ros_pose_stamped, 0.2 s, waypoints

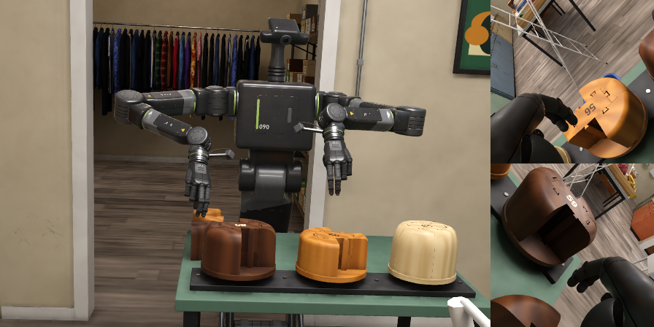R 428 -261 156, 7 -15 -99, 98 20 4, 74, tips 15 3 125, 24 91 126, 7 92 125, -9 40 66, -22 39 60. L 492 132 253, 2 10 -99, -100 8 -2, 67, tips 15 -6 125, 24 -88 125, 6 -88 125, -10 -40 66, -21 -39 60. Base. Camera 2022 -219 623, -98 6 -20, 5 100 5
right_pose: {position: {x: 0.4282, y: -0.2605, z: 0.1560}, orientation: {x: 0.633, y: 0.770, z: -0.035, w: 0.073}}
right_gripper: {position: 0.0737}
right_thumb: {thumb_x: 0.0148, thumb_y: 0.0025, thumb_z: 0.1246}
right_index: {index_x: 0.0241, index_y: 0.0909, index_z: 0.1257}
right_middle: {middle_x: 0.0068, middle_y: 0.0915, middle_z: 0.1251}
right_ring: {ring_x: -0.0095, ring_y: 0.0402, ring_z: 0.0660}
right_little: {little_x: -0.0217, little_y: 0.0389, little_z: 0.0598}
left_pose: {position: {x: 0.4916, y: 0.1315, z: 0.2535}, orientation: {x: -0.678, y: 0.733, z: 0.030, w: 0.045}}
left_gripper: {position: 0.0668}
left_thumb: {thumb_x: 0.0151, thumb_y: -0.0060, thumb_z: 0.1246}
left_index: {index_x: 0.0241, index_y: -0.0878, index_z: 0.1255}
left_middle: {middle_x: 0.0065, middle_y: -0.0877, middle_z: 0.1255}
left_ring: {ring_x: -0.0098, ring_y: -0.0400, ring_z: 0.0660}
left_little: {little_x: -0.0211, little_y: -0.0388, little_z: 0.0597}
base: {forward: 0.0000, left: 0.0000, turn_left: 0.000}

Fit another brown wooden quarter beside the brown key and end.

right_pose: {position: {x: 0.4283, y: -0.2566, z: 0.1419}, orientation: {x: 0.632, y: 0.771, z: -0.034, w: 0.073}}
right_gripper: {position: 0.0740}
right_thumb: {thumb_x: 0.0148, thumb_y: 0.0022, thumb_z: 0.1246}
right_index: {index_x: 0.0241, index_y: 0.0911, index_z: 0.1256}
right_middle: {middle_x: 0.0068, middle_y: 0.0917, middle_z: 0.1251}
right_ring: {ring_x: -0.0096, ring_y: 0.0395, ring_z: 0.0654}
right_little: {little_x: -0.0215, little_y: 0.0389, little_z: 0.0599}
left_pose: {position: {x: 0.4772, y: 0.1899, z: 0.2573}, orientation: {x: -0.675, y: 0.735, z: 0.036, w: 0.048}}
left_gripper: {position: 0.0669}
left_thumb: {thumb_x: 0.0151, thumb_y: -0.0054, thumb_z: 0.1246}
left_index: {index_x: 0.0241, index_y: -0.0877, index_z: 0.1255}
left_middle: {middle_x: 0.0065, middle_y: -0.0879, middle_z: 0.1255}
left_ring: {ring_x: -0.0099, ring_y: -0.0399, ring_z: 0.0651}
left_little: {little_x: -0.0208, little_y: -0.0388, little_z: 0.0597}
base: {forward: 0.0003, left: -0.0002, turn_left: -0.001}
